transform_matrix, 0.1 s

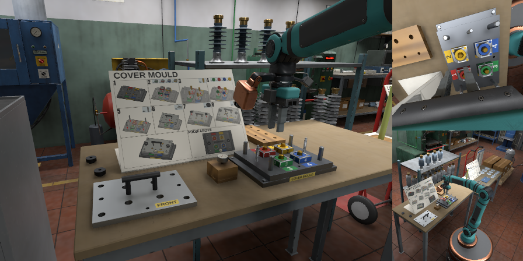R 487 -199 110, 0 -1 -100, -96 27 0, 29. Base. Camera 81 434 315, 75 -60 -30, -62 -78 1
matrix: -0.270 -0.963 -0.001 0.487 -0.963 0.270 -0.006 -0.199 0.006 -0.001 -1.000 0.110; gripper: 0.029
base: 0.000 0.000 0.000

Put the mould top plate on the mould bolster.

matrix: -0.269 -0.963 0.000 0.495 -0.963 0.269 -0.002 -0.134 0.002 0.000 -1.000 0.112; gripper: 0.032
